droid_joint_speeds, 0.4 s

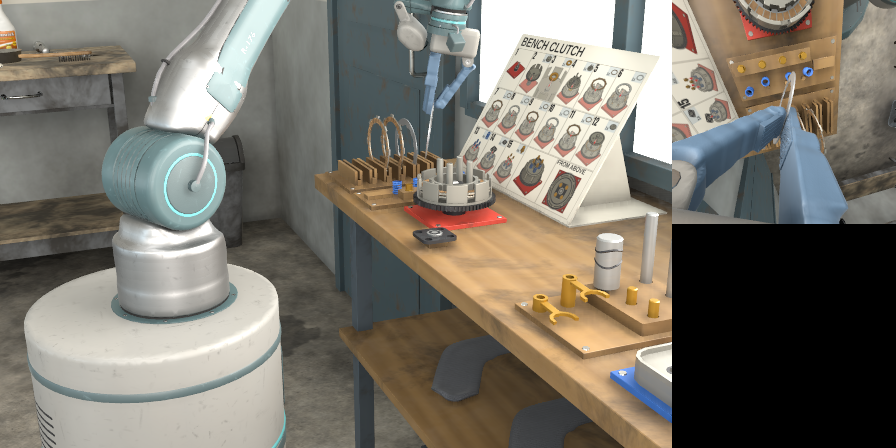R joints -16 35 72 9 78 -38, 613 204 150, -12 12 -99, -77 61 17, 0. Torso joints 84. Base. Camera -291 -1059 437, 46 83 -31, 87 -49 -3

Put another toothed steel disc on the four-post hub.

[0.56, -0.10, 0.38, 0.82, 0.13, 0.17, 1.00, 0.000, 0.000, 0.000, 0.000]
